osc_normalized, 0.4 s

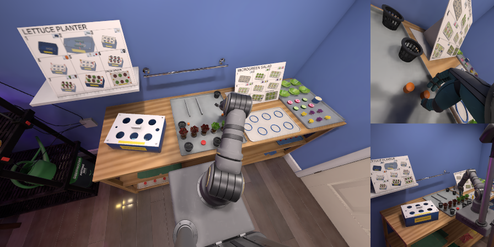R 513 -316 779, 0 0 -100, 35 -94 0, 26, tips 13 20 104, 20 58 105, 6 60 105. Base. Head -13 55. Camera 10 141 1521, 56 -13 -82, -23 -97 0

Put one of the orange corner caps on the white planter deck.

[0.002, 0.003, -0.025, 0.000, 0.000, 0.000, 0.44, 0.000, -0.009, 0.004, 0.002, -0.013, 0.004, -0.003, -0.011, 0.000, 0.000, 0.000, 0.000, 0.000, 0.000]
